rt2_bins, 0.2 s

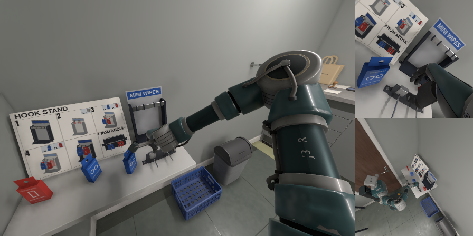R 581 -112 95, 25 1 -97, 97 6 26, 29, tips 15 25 124, 24 69 125, 6 69 125, -10 41 66, -21 39 60. Base. Head -24 30. Camera 136 -40 507, 79 -35 -50, -41 -91 0

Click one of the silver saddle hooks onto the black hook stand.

0 131 130 113 128 128 128 178 128 128 128 128 128 128 128 128 128 128 128 128 128 128 128 128 128 128 128 128
